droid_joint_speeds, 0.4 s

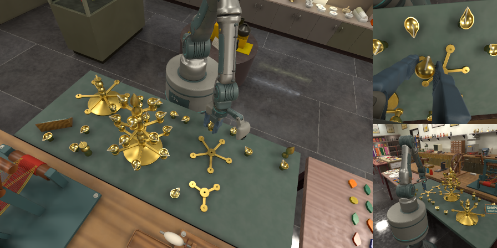R joints -47 20 130 2 29 57, 308 300 102, 1 3 -100, 20 98 3, 36. Torso joints 158. Base. Camera 869 425 878, -53 -26 -81, -54 83 9

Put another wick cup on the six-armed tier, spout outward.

[0.64, -0.26, 0.37, 0.07, -0.09, -1.12, 0.63, 0.000, 0.000, 0.000, 0.000]
